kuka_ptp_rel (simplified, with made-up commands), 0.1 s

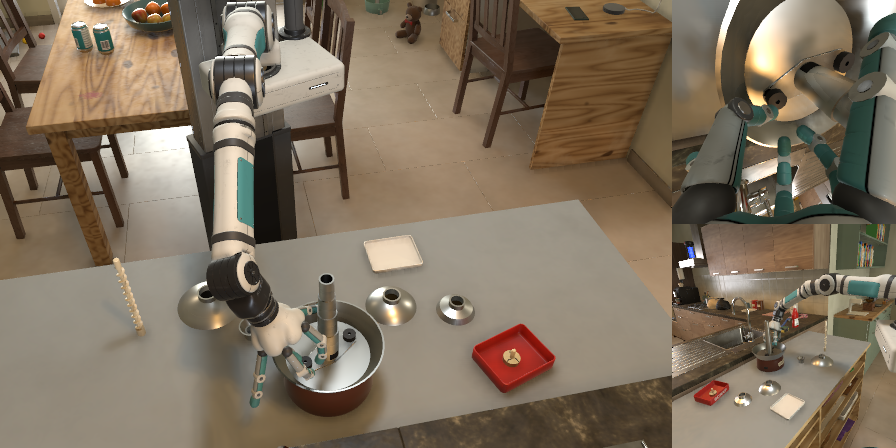R joints 28 76 40 29 63 -64, 774 -248 139, 25 36 -90, 87 31 37, 34, tips 0 -25 147, 112 -36 130, 15 20 147, -15 20 147, -112 -36 130. Torso joints 839. Base. Camera 1384 -542 1096, -64 38 -67, 51 86 0

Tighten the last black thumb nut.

PTP_REL {A1 -0.55, A2 -0.30, A3 0.66, A4 -2.24, A5 0.03, A6 1.26}
GRIP(33.7)
SET_little({little_x 1.1, little_y 0.1, little_z 0.8})
